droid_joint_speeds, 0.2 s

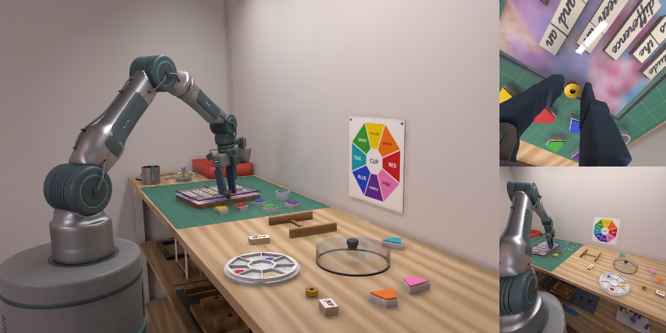R joints -29 40 84 -2 51 98, 603 315 48, 10 3 -99, 92 38 11, 32. Torso joints 56. Base. Camera -107 -1209 414, 45 88 -16, 88 -46 -3

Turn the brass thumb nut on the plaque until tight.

[0.02, 0.01, -0.01, 0.24, 0.04, -2.14, 0.64, 0.000, 0.000, 0.000, 0.00]
